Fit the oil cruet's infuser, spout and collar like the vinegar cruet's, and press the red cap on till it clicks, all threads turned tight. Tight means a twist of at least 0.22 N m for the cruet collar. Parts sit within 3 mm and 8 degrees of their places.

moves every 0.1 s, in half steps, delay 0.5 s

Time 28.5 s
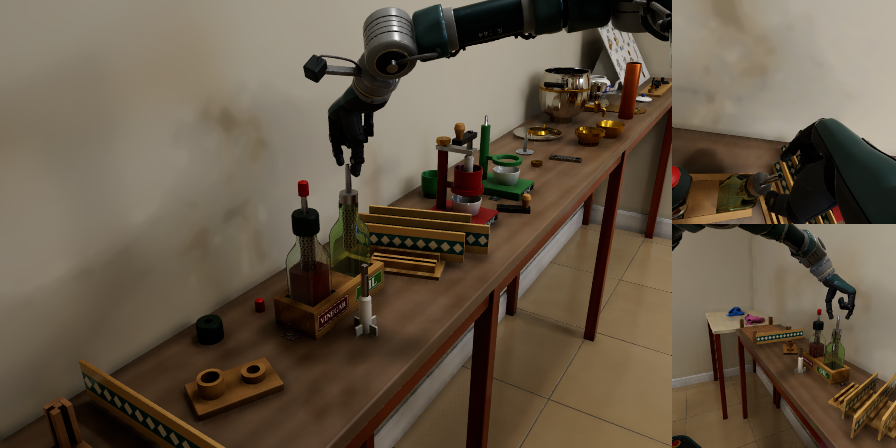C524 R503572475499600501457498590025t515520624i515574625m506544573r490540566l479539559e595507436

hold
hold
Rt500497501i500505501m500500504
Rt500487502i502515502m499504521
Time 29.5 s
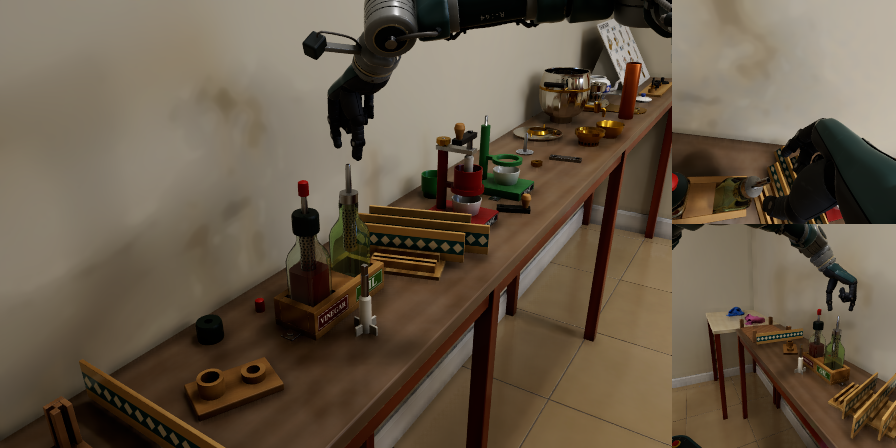C524 R503566475499600501457498590040t515511626i517586627m505544590r490540566l479539559e596507436

Rm500504500
hold
hold
hold
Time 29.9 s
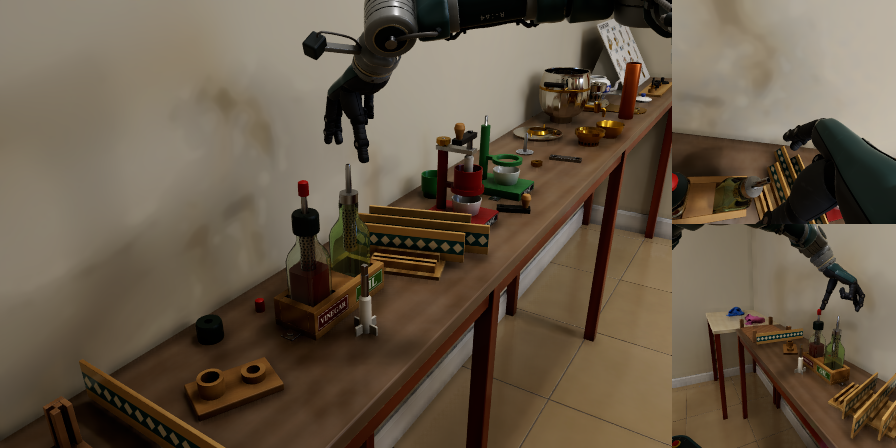C524 R503566475499600501457498590096t516489623i523605624m506601625r490540566l479539559e596507436

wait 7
R500484496t500511502i500496501m500495500
R495470493501502502500t500517502i500490501m500490500
R478454483501506502500t499517501i500488500m500488500
R456452470499510503500t499513500i500491499m500488500
R431476454499518503500t500511500i500491499m500488500
R414510445497524503500i500488500m500488500
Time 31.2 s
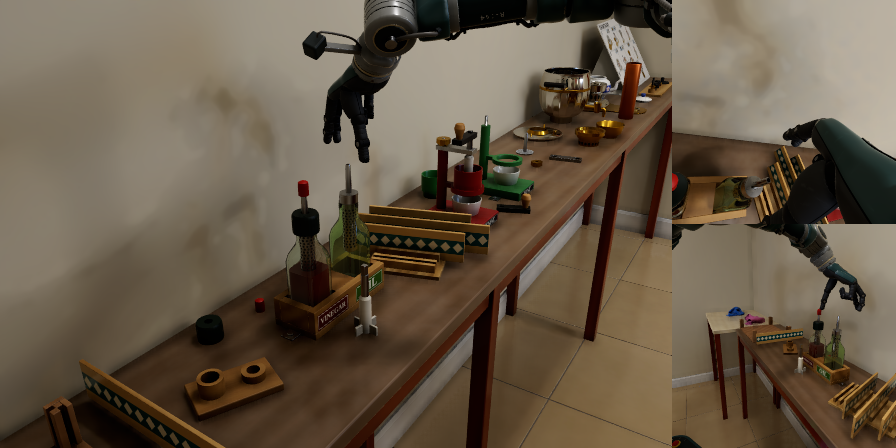C524 R503566475499600501457499590096t516488623i524606624m506606625r490540566l479539559e596507436

R406538440497528503500t500505500i500498500m500499500
R409548441497528503500t500512499i500497501m500498500r500500498l500500499
R414560443500526504500t500501500i500496500m500495500r499500500l500499500e394576481
R422568447500524504500t500504500m500495500r500500499l500500499e409560475
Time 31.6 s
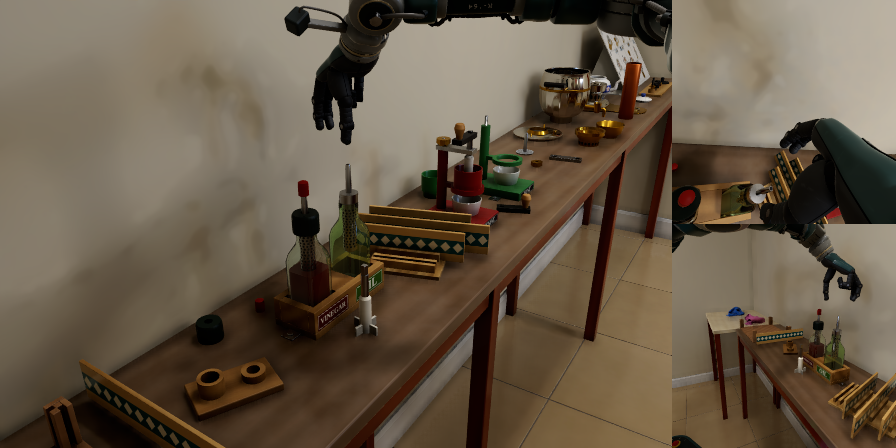C524 R497557471497600501462498592068t515508624i524591625m506591625r490540566l479539559e592510437

R430578452500522504500t500495500i500499500m500499500r500500501l500500501e416554470
R435584454499522503500t500499500i500499500m500499500e422556464
R439590459499520503500t500496500e427556460
R442594460500518504500
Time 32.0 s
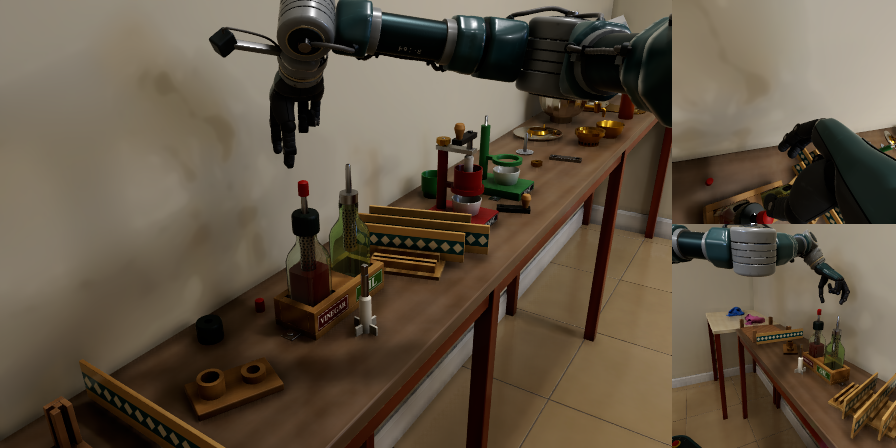C524 R478565459495600499480499598050t515519624i524584626m506585625r490540565l479539559e571529438

R445598463501514504500e438542457
R450598466501512504500e440532457
R459594473501510502500e449528457
R470586477e457518465
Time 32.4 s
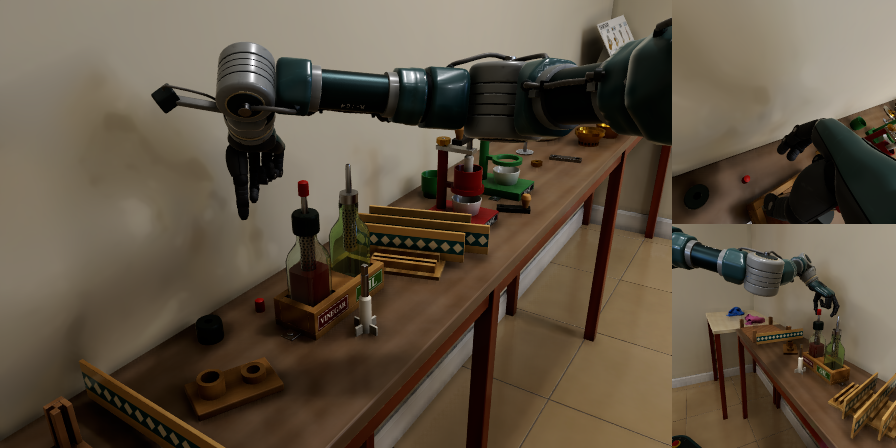C524 R463582450492600500496500600049t515517624i524581625m506581625r490540566l478539560e553540432

R482566486e474512476
R493540492
R499518496
hold
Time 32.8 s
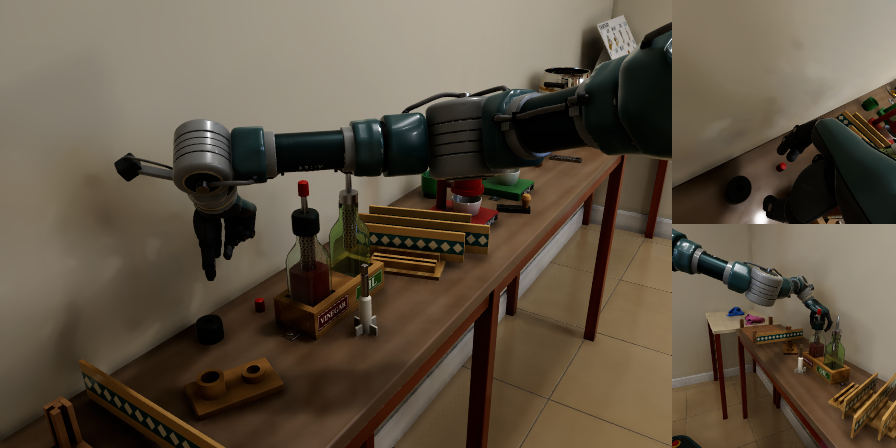C524 R452602443490600501506500600050t515515624i524580625m506580625r490540566l478539560e540549423

hold
hold
R503508501
R501520504
